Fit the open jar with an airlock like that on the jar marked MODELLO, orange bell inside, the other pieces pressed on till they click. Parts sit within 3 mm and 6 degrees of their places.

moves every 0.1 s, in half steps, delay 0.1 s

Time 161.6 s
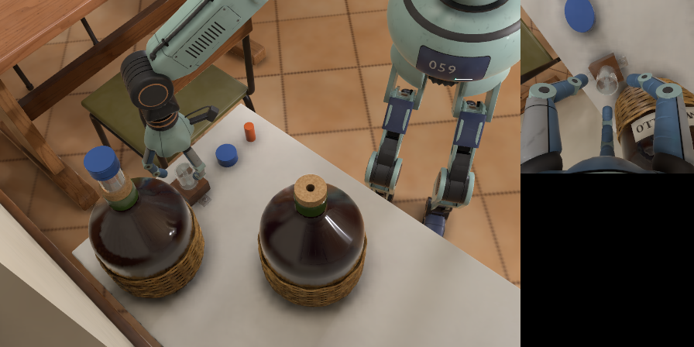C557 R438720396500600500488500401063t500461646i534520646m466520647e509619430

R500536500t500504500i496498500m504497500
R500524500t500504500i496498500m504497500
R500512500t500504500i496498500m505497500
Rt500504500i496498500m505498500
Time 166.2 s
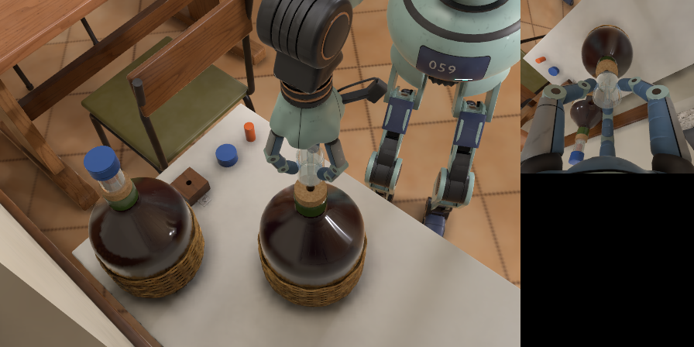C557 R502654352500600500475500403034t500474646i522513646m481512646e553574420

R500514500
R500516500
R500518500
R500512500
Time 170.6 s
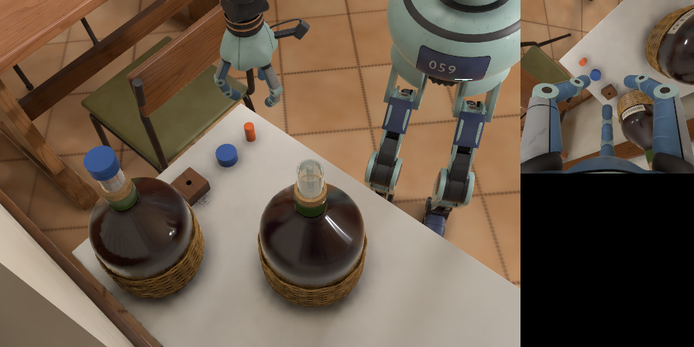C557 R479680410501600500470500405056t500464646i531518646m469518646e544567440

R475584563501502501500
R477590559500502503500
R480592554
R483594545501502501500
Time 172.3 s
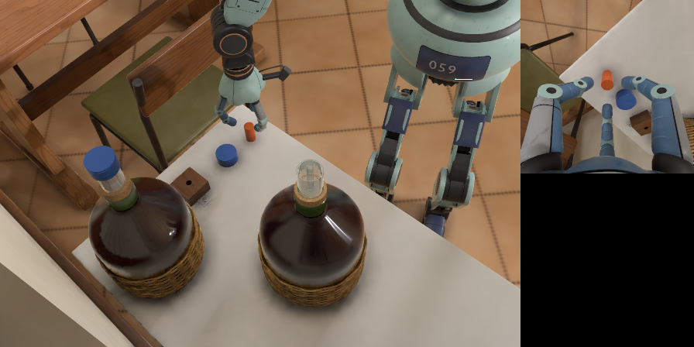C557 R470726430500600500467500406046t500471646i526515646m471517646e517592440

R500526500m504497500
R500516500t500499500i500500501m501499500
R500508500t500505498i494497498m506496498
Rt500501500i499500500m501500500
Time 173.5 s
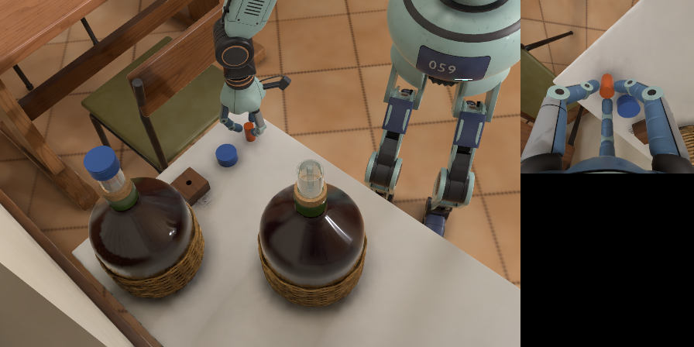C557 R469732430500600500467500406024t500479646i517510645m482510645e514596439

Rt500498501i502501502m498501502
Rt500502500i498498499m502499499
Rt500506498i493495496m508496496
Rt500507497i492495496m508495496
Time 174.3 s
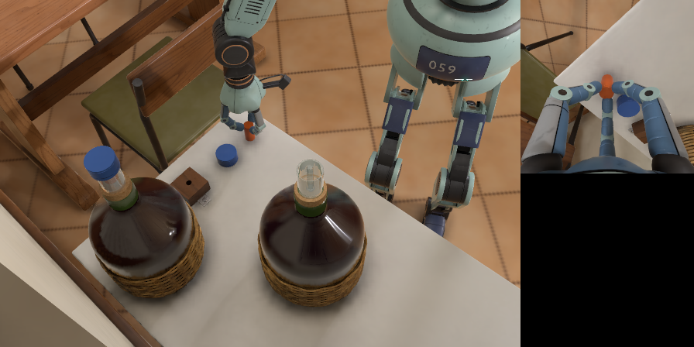C557 R469731430500600500467500406018t500482646i514508645m485509645e515594439

R504416487
R510404476500498500500
R515400466
R516402459499498499500
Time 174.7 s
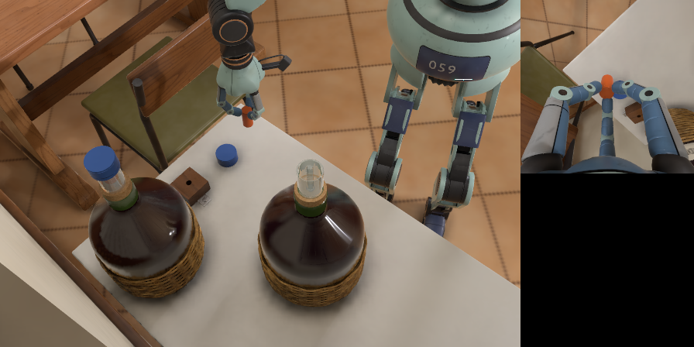C557 R471713427499600500467500406018t500482646i514508645m485509645e524582441

R519404454
R522406445501498499500
R523410441501498499500
R525416439499496499500
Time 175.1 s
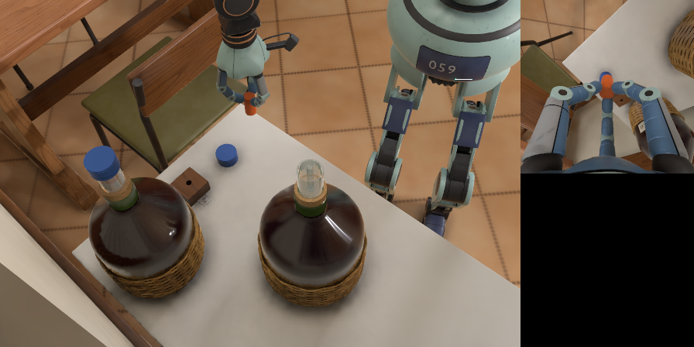C557 R475691417499600500469500405018t500482646i514508645m485509645e537571440

R526416435
R528418431
R529422430501498499500
R529424427501496499500
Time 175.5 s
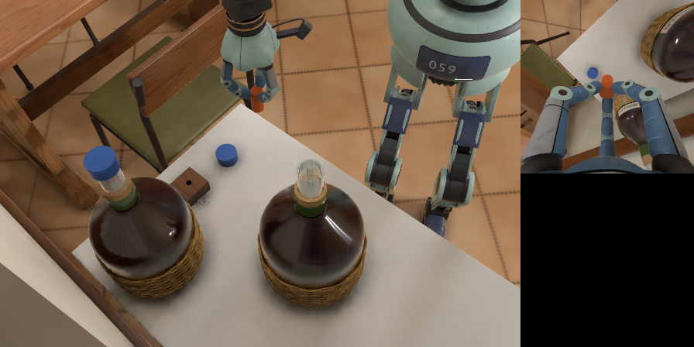C557 R481673403499600499470499405018t500482646i514508645m485509645e547566439

R529428427
R531430423499498499500
R532432421499498499500
R532436421
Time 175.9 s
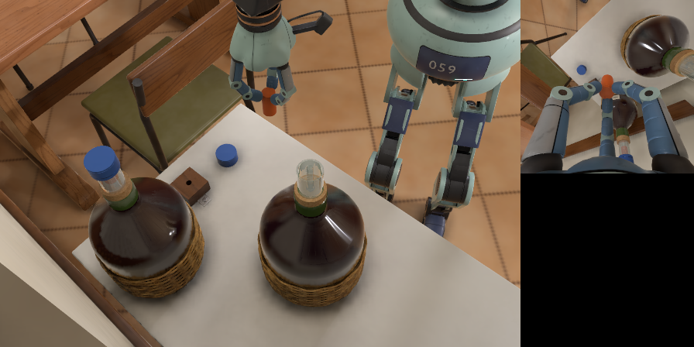C557 R488656386500600500472500404018t500482646i514508645m485509645e553564437

R533440420500498500500
R535442413
R536450411499498499500
R532466421
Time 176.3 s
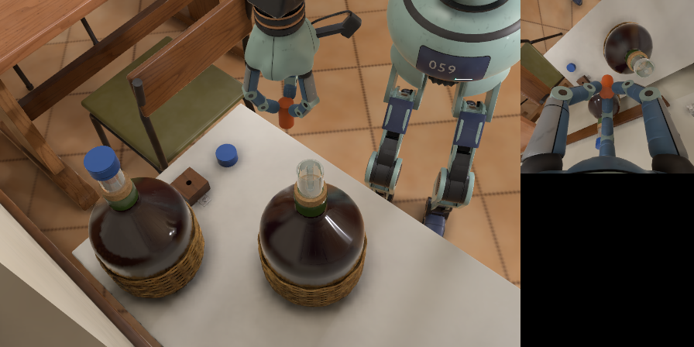C557 R496642368499600500473500404018t500482646i514508645m485509645e555566431

R525484434499498499500m507495497
R516506456
R507524479
R503526492
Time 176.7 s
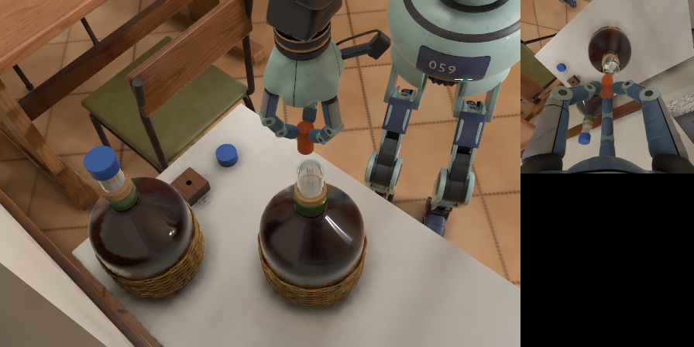C557 R502638353500600500475500403018t500482646i514509645m485509645e554571423

R501520499
R500512500
hold
hold
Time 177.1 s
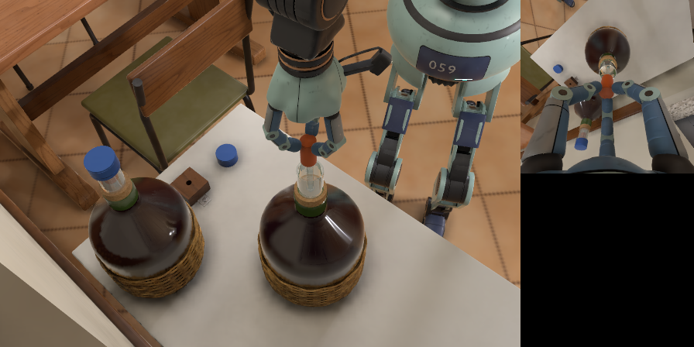C557 R502642352500600500475500403018t500482646i514509645m485509645e554572422

hold
R501508499503500500500
R504516496507500499500
R501516496506500500500
R500514497
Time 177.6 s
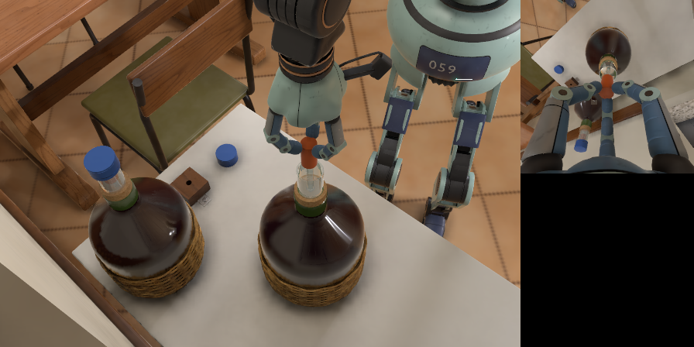C557 R503644352501600502475502403018t500482646i514509645m485509645e553574421

R501520501
R501528501
R500528500
R500526500
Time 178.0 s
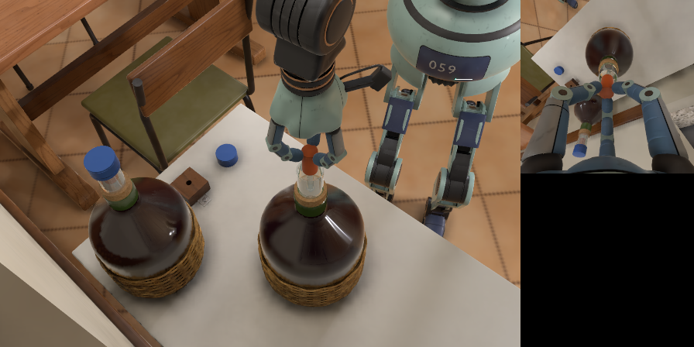C557 R503649352500600503475503403018t500482646i514509645m485509645e553574420

R500526500
R500524500
R500522500
R500520500
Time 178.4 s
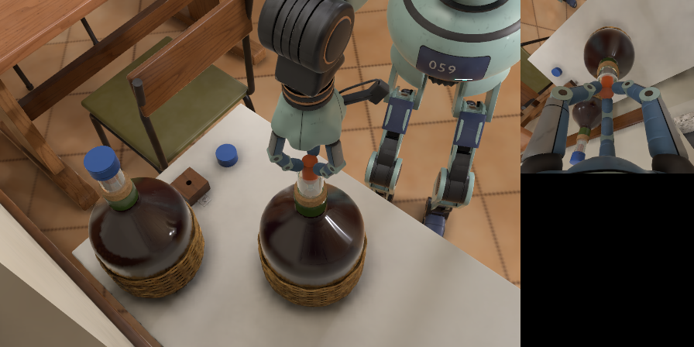C557 R503655352500600503475503403018t500482646i514509645m485509645e552575419

Rt500508496i493495496
R500502500
hold
hold
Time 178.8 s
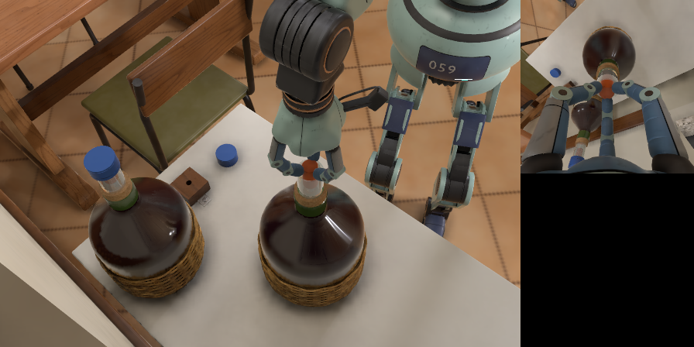C557 R503657352500600503475503403018t500483645i514509645m485509645e552575419

Rt500504498i497497498m504498498
Rt500500501i500499500m501500500
Rt500498500i502501500m498501500
Rt500496500i503502500m496502500
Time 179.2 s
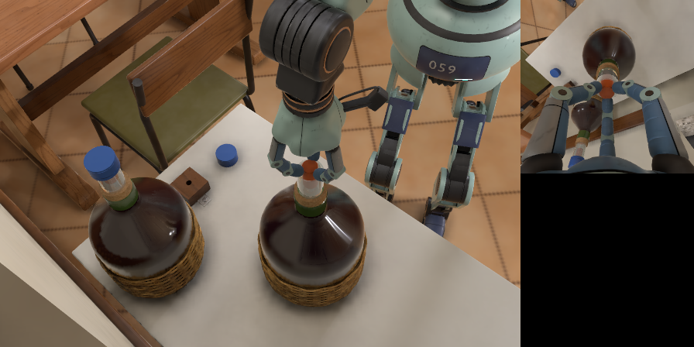C557 R503657352500600503475503403019t500482646i514509645m485510646e552575419

Rt500493499i507504500m493503500
Rt500493501i507504501
Rt500495501m496502501
Rm498501501
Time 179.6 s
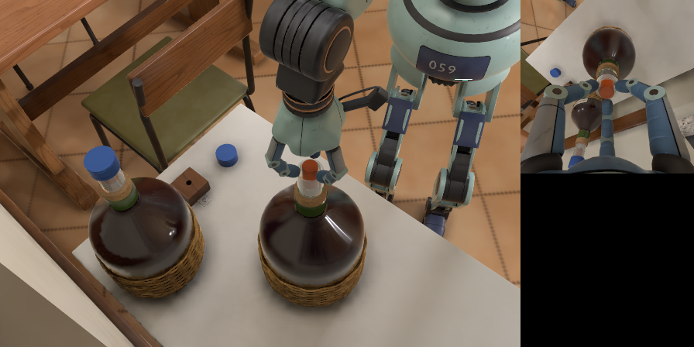C557 R503657352500600503475503403032t500475646i520512646m479512646e552575419

hold
Ri501500500
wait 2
R500482500t500488500i511506500m490506500
R497462503t500480500i518510500m482510500
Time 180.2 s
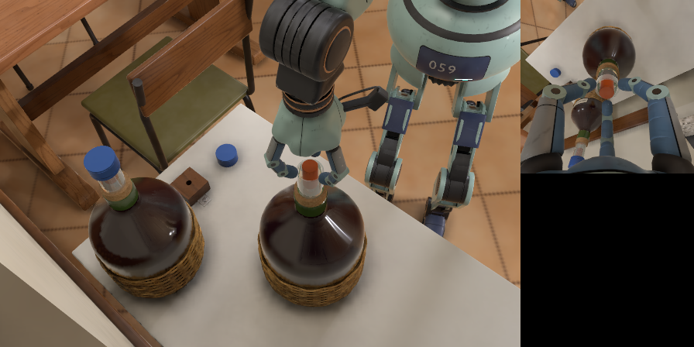C557 R503657352500600503475503403038t500473647i523513646m477513647e552575419

R490454515
R478458529500502500500
R464474552501504499500
R450490572500504500500
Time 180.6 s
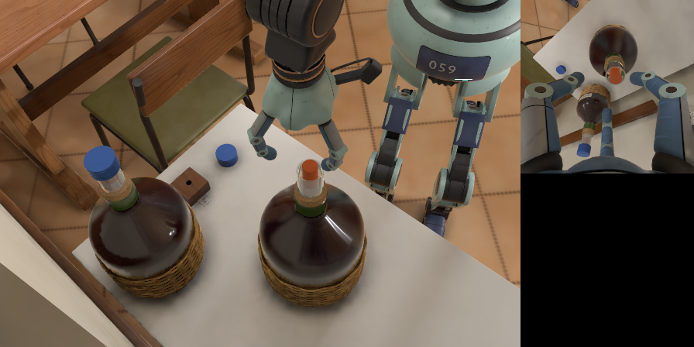C557 R499647357500600503474502404076t500454647i540523646m460523647e552573422

R443508581500506500500
R443522584500506500500
R445536581500506500500
R445542579500506500500
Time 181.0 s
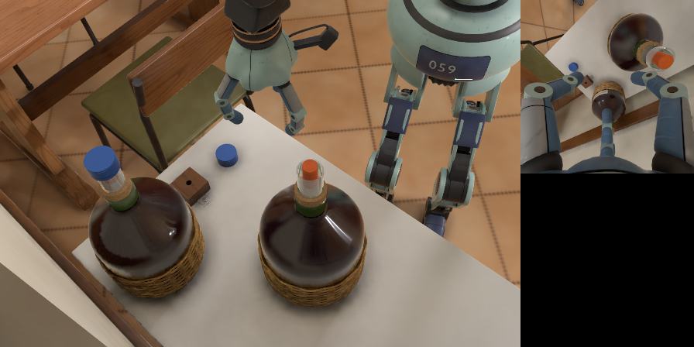C557 R487650375501600502470502405077t500453647i541523646m459523647e549569430

R448550576501508501500
R450556572501508501500
R454562567499506501500
R455570566499508501500
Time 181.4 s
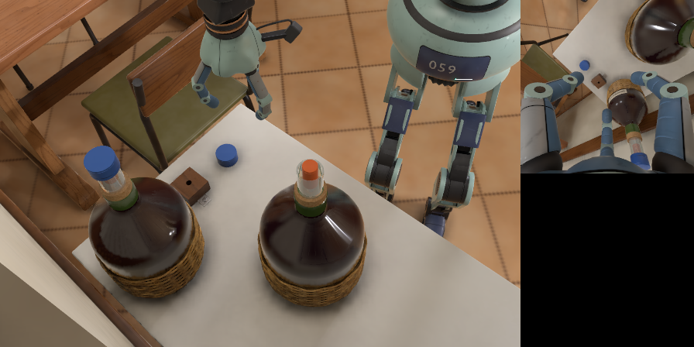C557 R475662391501600502465502406077t500453647i541523646m459523647e544570434

R457574562500508500500
R461578558501508501500
R464584552500508503500
R468586545499506501500
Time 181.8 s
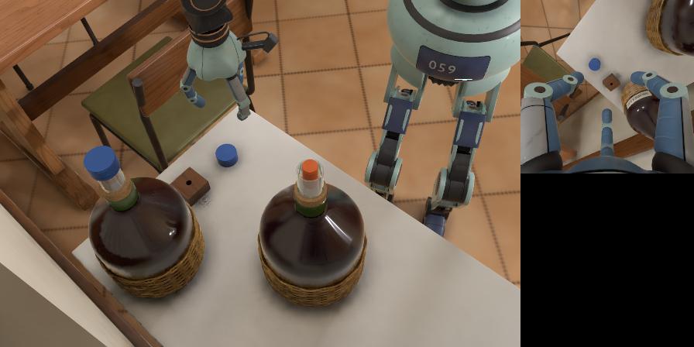C557 R466679405501600501459501409077t500453647i541523646m459523647e535574437

R473590541500506500500
R477596537499508501500
R480598528499506501500
R484600524500506503500
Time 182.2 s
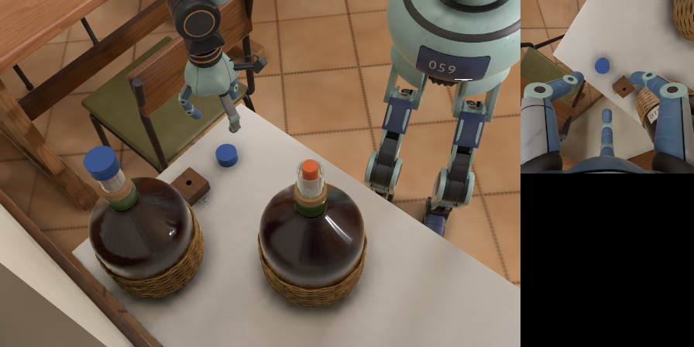C557 R460700413501600500454501411077t500453647i541523646m459523647e525583437

R489600517
R493592510500504500500
R497576506500504500500
R500558503
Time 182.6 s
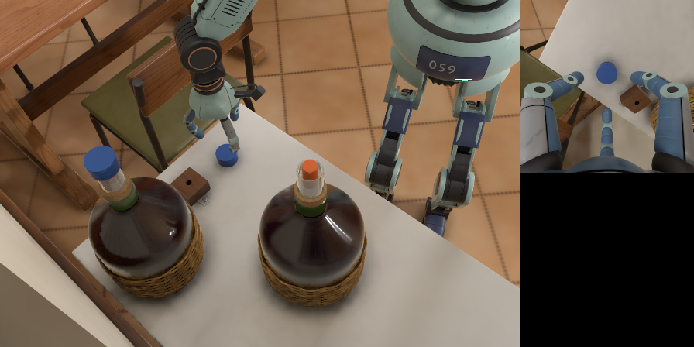C557 R457721416501600501451501413077t500453647i541523646m459523647e516596436

R501536501
R500522500
R500508500
R500502500
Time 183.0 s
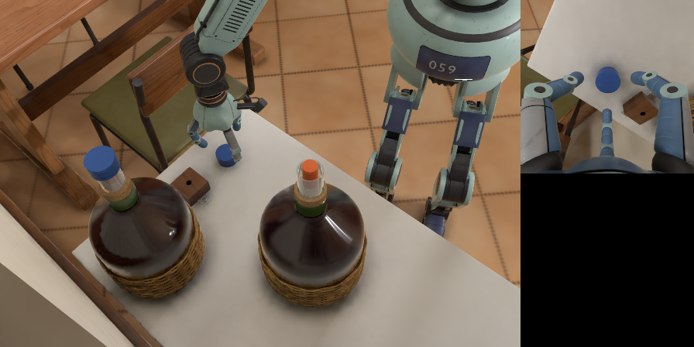C557 R457729417501600501451501413077t500453647i541523646m459523647e513602435

hold
hold
R497516500499500501500t500505500i496498500m504498500
R493532499
R494538500t500505500i496498500m504498500
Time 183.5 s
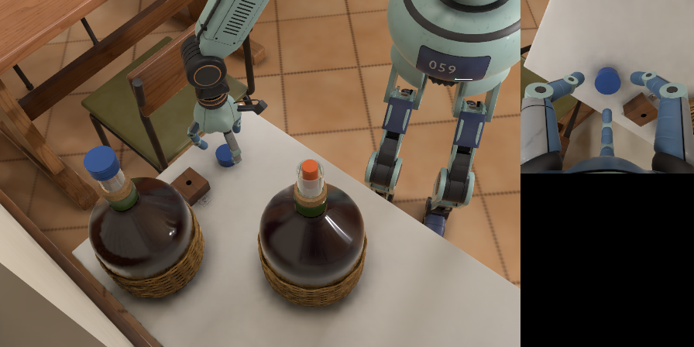C557 R457731417500600500451500413074t500456647i539522646m461522647e512603435

R499536499t500505500i496498500m504498500
R500530500499500501500t500505500i496498500m504498500
R500520500t500505500i496498500m504498500
R500510500t500505500i496498500m504498500
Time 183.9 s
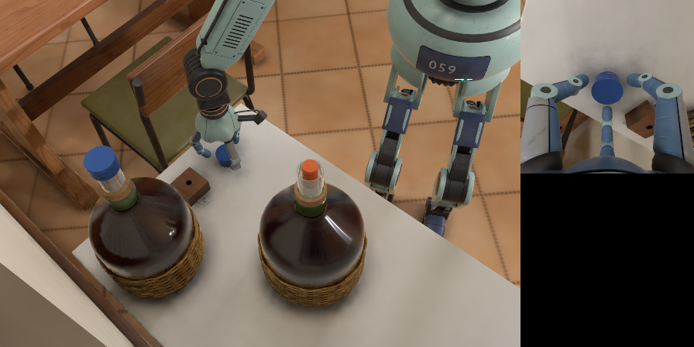C557 R456738417500600500451499413063t500462647i535520646m465520647e510609434

Rt500505500i496498500m504497500
Rt500505500i496498500m504497500
Rt500505500i496498500m504497500
Rt500505500i496497500m505498500
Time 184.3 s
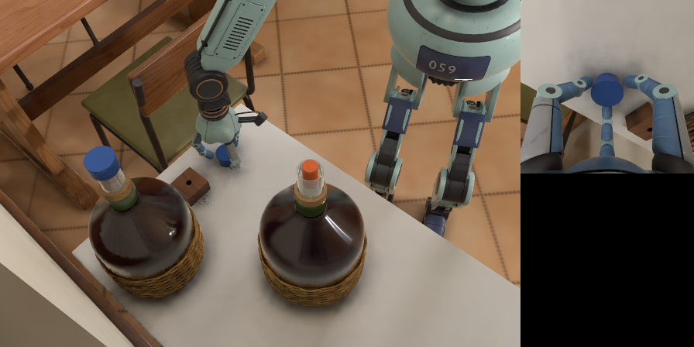C557 R456739416499600499451499413052t500468647i530518646m470517647e510610434

Rt500505500i496497500m505498500
Rt500505500i496498500m505498500
R500496500t500505500i496498500m504497500
R500480500t500504498i495497498m505497498
